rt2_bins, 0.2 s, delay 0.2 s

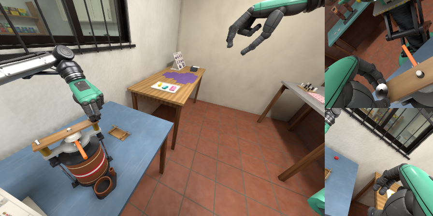R 434 -375 548, 28 20 -94, 77 54 35, 30, tips 15 24 124, 24 69 126, 6 69 125, -10 40 66, -22 39 59. L 536 112 296, 1 -1 -100, 82 58 0, 22, tips 16 -25 124, 24 -63 125, 7 -61 125, -10 -43 56, -22 -42 51. Base. Head -19 27. Camera 146 -29 569, 78 -29 -56, -32 -95 4

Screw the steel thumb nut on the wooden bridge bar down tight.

0 128 128 128 128 128 128 174 128 128 128 128 128 128 128 128 128 128 128 128 128 128 128 128 128 128 128 128 128 238 128 128 128 128 128 128 128 128 128 128 128 128 128 128 128 128 128 128 128 128
